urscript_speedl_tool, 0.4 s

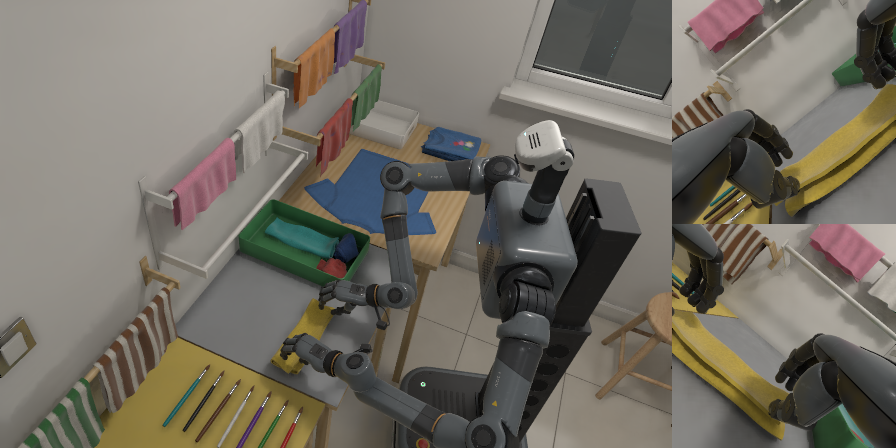R 65 1291 1014, -49 86 15, -83 -51 23, 23, tips 17 27 124, 25 66 124, 6 66 125, -14 66 121. L -19 1291 853, -44 86 28, 73 52 -45, 25, tips 17 -26 124, 25 -67 125, 6 -67 124, -14 -66 121. Base. Camera 1346, 5 68 73, 100 -7 0

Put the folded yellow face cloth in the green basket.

speedl(in_tool([0.005, -0.018, -0.058, 0.27, 0.01, 0.00]), a=5) # right
rq_move(161) # right
set_thumb([0.000, -0.006, 0.000]) # right
set_index([0.001, 0.009, 0.000]) # right
set_middle([0.000, 0.007, 0.000]) # right
set_ring([-0.001, 0.010, 0.000]) # right
speedl(in_tool([0.007, 0.024, -0.058, -0.27, -0.01, 0.01]), a=5) # left
rq_move(160) # left
set_thumb([0.000, 0.006, 0.000]) # left
set_index([0.001, -0.006, -0.001]) # left
set_middle([0.000, -0.008, 0.000]) # left
set_ring([-0.001, -0.008, 0.000]) # left
set_base([0.000, 0.000, 0.000])
